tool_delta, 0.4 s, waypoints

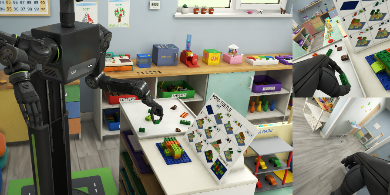R -340 489 923, 0 100 0, 63 0 -78, 81, tips 13 -10 103, 18 89 104, 3 90 105, -11 90 102, -24 88 86. L 98 815 1570, 4 96 -28, -87 -10 -47, 16, tips 13 -20 104, 13 -60 105, 5 -38 53, -9 -35 47, -18 -35 43. Base. Camera 910, 2 40 92, 100 -5 0

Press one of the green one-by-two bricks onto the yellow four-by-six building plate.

R500500500t500500500 L550562517477492558485t501489497i502511498m500500500r500500500l500500500
